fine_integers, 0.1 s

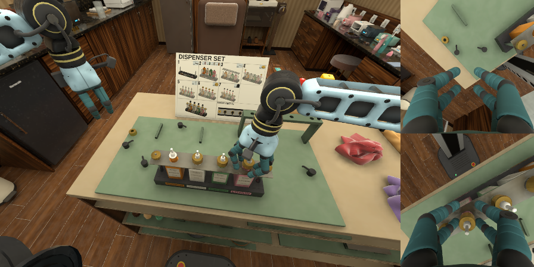R 368 -89 166, -14 7 -99, 48 88 0, 25, tips 18 -20 131, 19 21 131, -19 22 131, -19 -22 132. L 446 347 259, 0 0 -100, -65 -76 0, 23, tips 19 19 131, 19 -20 131, -19 -20 131, -19 20 131. Base. Camera 132 11 547, 66 9 -74, 13 -99 0
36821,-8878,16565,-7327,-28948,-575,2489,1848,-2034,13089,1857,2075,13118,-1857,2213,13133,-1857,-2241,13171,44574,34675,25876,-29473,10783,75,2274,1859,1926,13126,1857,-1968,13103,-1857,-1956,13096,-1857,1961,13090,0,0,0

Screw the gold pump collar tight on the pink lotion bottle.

37029,-8562,16526,-10595,-28047,-870,2082,1848,-1834,12989,1857,1475,12918,-1857,1513,12933,-1857,-1441,12871,44566,34669,25882,-29469,10782,75,2272,1859,1922,13157,1857,-1974,13098,-1857,-2011,13109,-1857,1936,13083,3,2,4
